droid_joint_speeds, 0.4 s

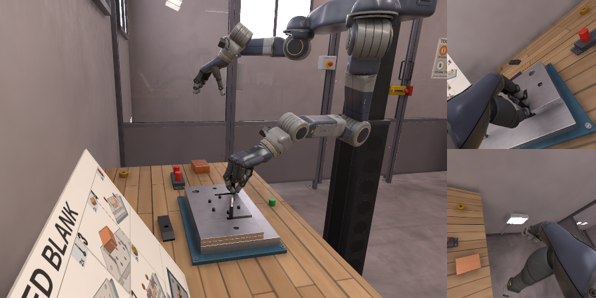R joints 38 91 -85 114 57 -107 109, 463 -168 1118, 3 3 -100, 78 -62 1, 96, tips 15 -12 123, 21 106 124, 4 106 125, -13 107 122, -28 104 102. L joints 64 -18 -46 106 5 -43 -23, 465 230 885, 26 3 -96, -96 -8 -26, 2, tips 15 -37 124, 24 -54 126, 7 -54 125, -10 -41 61, -21 -40 55. Torso joints 679. Base. Camera 692 967 1212, -24 -93 -27, -97 24 3

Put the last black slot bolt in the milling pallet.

[0.00, 0.00, 0.00, 0.00, 0.00, 0.00, 0.00, 0.00, 0.000, 0.000, 0.000, 0.000, 0.000, 0.000, 0.000, 0.000, 0.000, 0.000, 0.000, 0.000, 0.000, 0.000, 0.000, 0.07, 0.21, -0.24, -0.13, -0.11, -0.02, 0.29, 1.00, 0.000, 0.000, 0.000, 0.000, 0.000, 0.000, 0.000, 0.000, 0.000, 0.000, 0.000, 0.000, 0.000, 0.000, 0.000, 0.000, 0.000, 0.000, 0.000]
